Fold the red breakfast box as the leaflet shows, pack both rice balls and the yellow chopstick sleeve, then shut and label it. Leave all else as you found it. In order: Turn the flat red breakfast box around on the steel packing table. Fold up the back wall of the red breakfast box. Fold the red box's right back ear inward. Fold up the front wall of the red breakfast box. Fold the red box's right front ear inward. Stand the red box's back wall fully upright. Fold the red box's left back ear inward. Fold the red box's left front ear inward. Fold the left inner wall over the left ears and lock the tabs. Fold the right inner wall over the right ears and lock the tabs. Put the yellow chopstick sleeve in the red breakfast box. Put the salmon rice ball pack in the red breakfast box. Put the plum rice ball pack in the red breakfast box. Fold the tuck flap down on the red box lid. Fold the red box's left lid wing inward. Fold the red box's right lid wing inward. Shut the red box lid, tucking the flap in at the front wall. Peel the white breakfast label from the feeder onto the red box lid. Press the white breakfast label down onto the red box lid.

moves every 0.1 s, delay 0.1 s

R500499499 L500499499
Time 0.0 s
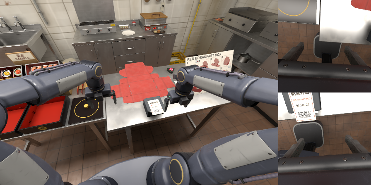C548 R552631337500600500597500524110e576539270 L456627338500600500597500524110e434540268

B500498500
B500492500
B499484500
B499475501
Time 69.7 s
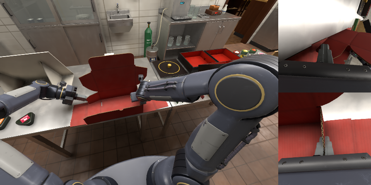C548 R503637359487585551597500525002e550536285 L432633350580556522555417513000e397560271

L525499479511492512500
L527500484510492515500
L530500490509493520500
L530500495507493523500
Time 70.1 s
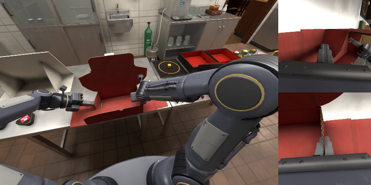C548 R503637359486585551597501525002e550536285 L443634343563567540570429508000e406548257

L528500502504493524500
L526500506502493524500
L524499513501494524500e527489509
L523498519501494523500e529492518
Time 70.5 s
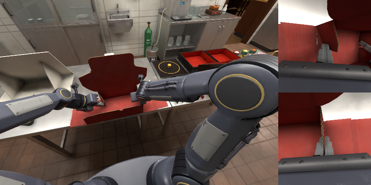C548 R503637359487585551597501524002e550536285 L453634345534582547589456513000e418542255

R502507503 L518499526500494521500e532495528
L513499530499494520500e536498532
L506499525498496515500
L502499514
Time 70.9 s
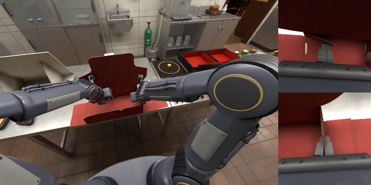C548 R502637359487585551597501524002e550536285 L459633356507588547596481520000e430541267

L497500503
hold
R501507502 L497500500
hold
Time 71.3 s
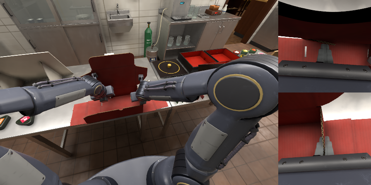C548 R503637359487585551597500523002e550536285 L458633357506588547596483520000e430541267

L497500500
L498500500
L498500500
L498500500
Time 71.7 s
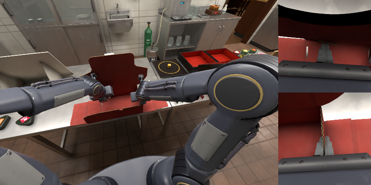C548 R503637359487585551597500523002e550536285 L457633357506588547596482520000e430541267

L498500500
L498499500
L498499500
L498500500
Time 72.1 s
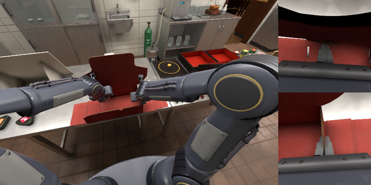C548 R503637359487585551597500523002e550536285 L456633357506588547596482520000e429541267

L498500500
L498500500
L502487494498500498500
L508468484493501493500
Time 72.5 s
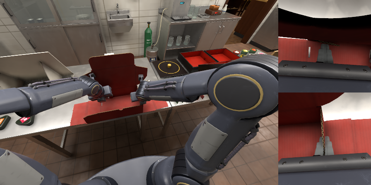C548 R503637359487585551597500524002e550536285 L456632356507589546596482521000e429541265

L509456472490503490500
L505457462489504488500
L495470454490504488500
L485486449491503489500
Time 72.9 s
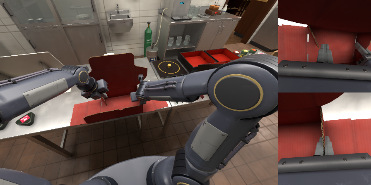C548 R503637359487585551597500524002e550536285 L457616342522592533593470520000e423539251

L478497446493502491500
L476500445494502491500
L475504446494503491500
L475510448494503490500
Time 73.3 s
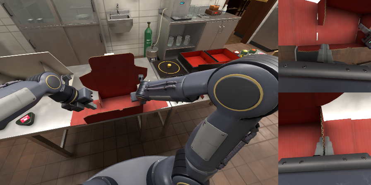C548 R503637359487585551597500524002e550536285 L448615321535590525589460520000e422539232

L479524460496502490500
L483540476498501491500
L489543499499501494500
L493534519
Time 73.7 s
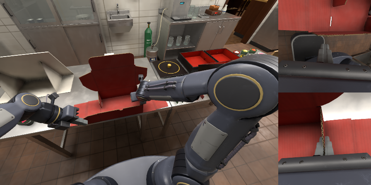C548 R503637359487585551597501524002e550536285 L441629310547586521584449519000e422539231

L497518532
L500507535499500501500
L505500533497500502500
L511499532495500504500
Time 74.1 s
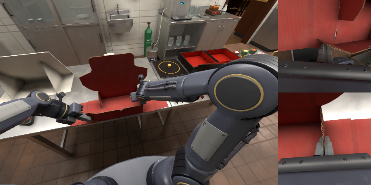C548 R503637359487585551597500523002e550536285 L440633323547586519584450520000e419540247

L517499527494501506500
L523500522493501508500
L527500517492501510500
L530500511491501512500
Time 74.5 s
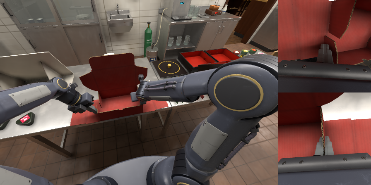C548 R503637359487585551597500523002e550536285 L448633333537592508589462524000e422541260

L533500504492501514500
L532500496492501516500
L530499487493501514500
L527500480494500511500
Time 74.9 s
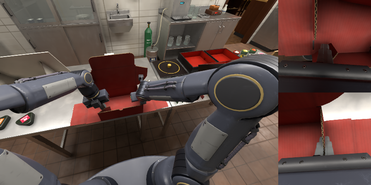C548 R503637359487585551597500524002e550536285 L461633332518598497595484525000e430541267

L519500481496500507500
L508500490
L501500496
hold
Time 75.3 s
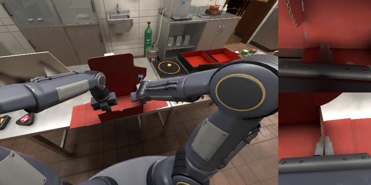C548 R502637358486585551597501526002e551536285 L466633328511599494596491526000e433540267

L498499497
L497499497
L497500497
L497500497
hold
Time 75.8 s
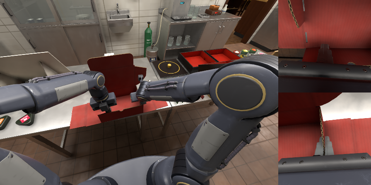C548 R502637358486585551597501526002e551536285 L465633327512599494596490526000e433540266

L497500497
hold
L497500497
L497500497
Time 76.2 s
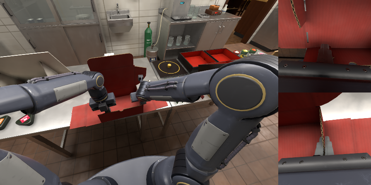C548 R502637358486585551597501526002e551536285 L464633327512599493596490526000e432540266

L497500497
L497500497
hold
L497500498
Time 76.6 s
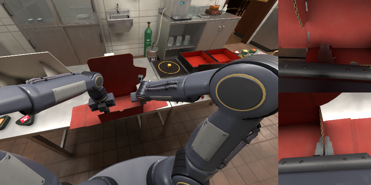C548 R502637358485585551597501526002e551536285 L463633326512599494596490526000e432540265

hold
hold
hold
L502480506503500499500
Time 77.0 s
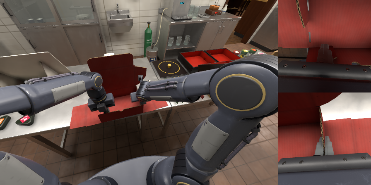C548 R502637358486585551597501526002e551536285 L463633326512599493596490526000e432540265

L503461514506500498500
L499450517509500497500
L490456515510499496500
L474470508512499494500
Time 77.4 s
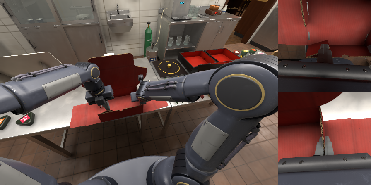C548 R502637358486585551597501525002e550536285 L463619331514599502596486525000e429538258

L459484502514499492500
L451493497514499491500
L450494497514499490500
L451494497514500490500
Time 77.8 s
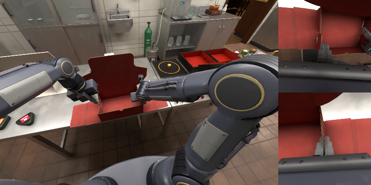C548 R503637359487585551597501525002e550536285 L447612332525594521593470522000e423538243

L454495497513499491500
L470497497508499495500
L489498499
hold
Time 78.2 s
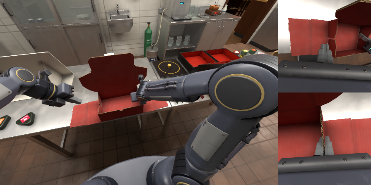C548 R503637359487585551597501525002e550536285 L431610331534587535589458518000e422539236

hold
hold
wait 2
L500501501
hold
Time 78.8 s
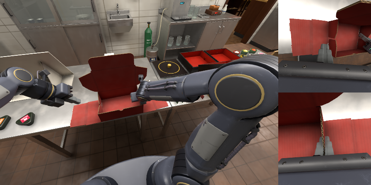C548 R503638359487585551597501525002e550536285 L431610331534587535589458518000e422539236

hold
hold
R501502501502501500500 L480502501501499499540
R499497500500500501500 L459505503502498498540
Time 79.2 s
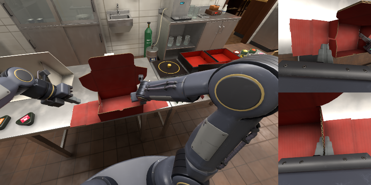C548 R503637359487585551597500524002e550536285 L431610331534587535589458518000e422539236

R493496504499500504500 L447507503503497497540
R486497509498499509500 L448506503503497497540
R482498511498500511500 L448506502503496497540
R482498512497500512500 L449508503503496498528
